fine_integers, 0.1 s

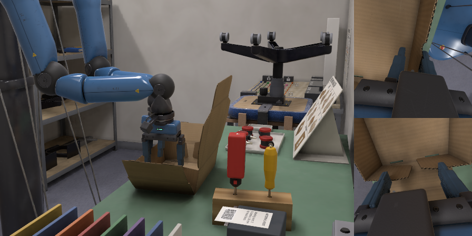R 494 -129 93, 0 8 -100, 100 -1 0, 92. L 406 29 66, -3 -18 -98, -100 1 3, 30. Base. Camera 874 -1248 486, -28 93 -22, 96 29 0
49352,-12937,9342,-21882,-21771,-827,9164,40628,2878,6613,21080,-21199,1582,2974,0,0,0

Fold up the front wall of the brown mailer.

49628,-13002,8414,-21820,-21661,-568,9230,40695,2960,5921,21060,-21165,1532,2955,0,-2,0
